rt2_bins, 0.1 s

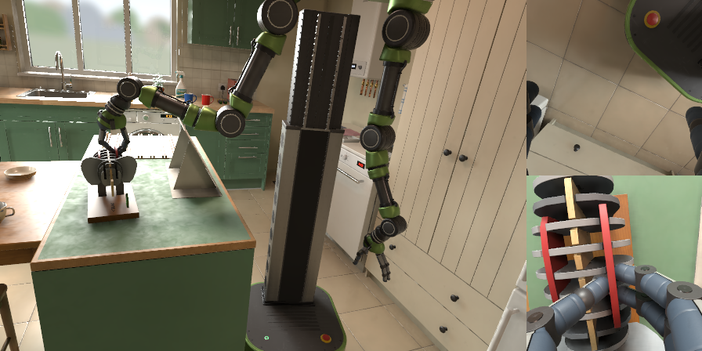R 80 -750 1055, -22 1 -97, -33 94 8, 3, tips 0 -12 145, 12 8 146, -12 8 147. L 145 266 628, 8 6 -100, -82 -56 -10, 126, tips 0 75 145, 12 -74 147, -12 -74 147. Base. Camera 1265 -352 1427, -93 11 -34, 8 99 9

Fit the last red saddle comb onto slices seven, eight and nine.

0 128 128 129 128 128 128 238 128 126 128 128 129 128 128 129 128 128 128 128 128 128 128 0 128 128 128 128 128 128 128 128 128 128 128 128
